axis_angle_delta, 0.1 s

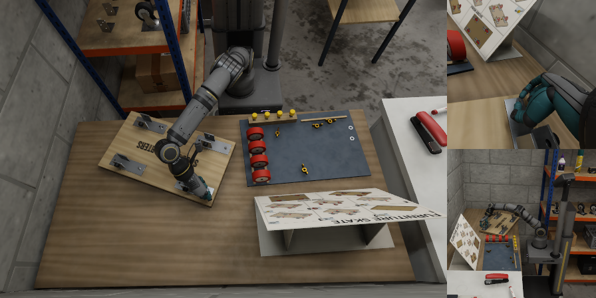R 585 -129 46, -12 25 -96, 91 41 -1, 4, tips 14 26 91, 15 49 91, 6 37 57. Base. Camera 842 -33 890, -44 -4 -90, 1 100 -5

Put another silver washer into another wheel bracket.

position: 0.2 -0.1 -0.1; gripper: 0.0; thumb: 0.0 0.3 -0.1; index: 0.0 -0.2 -0.1; middle: 0.0 0.0 0.0
base: 0.0 0.0 0.0
